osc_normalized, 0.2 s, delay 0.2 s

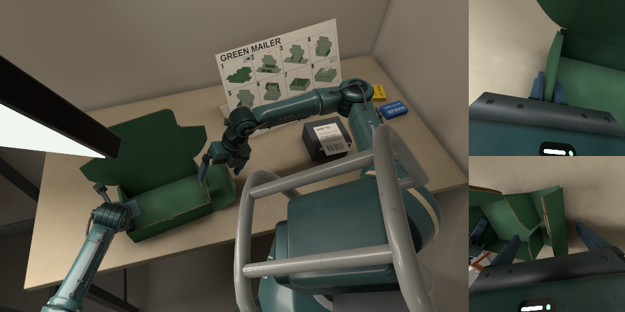R 457 -72 69, 13 39 -91, -27 -87 -41, 110. L 563 201 26, 50 -16 -85, -32 -95 0, 14. Base. Camera 20 175 857, 47 -33 -82, -65 -76 -7

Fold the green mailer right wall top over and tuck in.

[0.019, 0.056, -0.045, 0.000, 0.000, 0.000, -1.00, 0.000, 0.000, 0.000, 0.000, 0.000, 0.000, 0.75, 0.000, 0.000, 0.000]
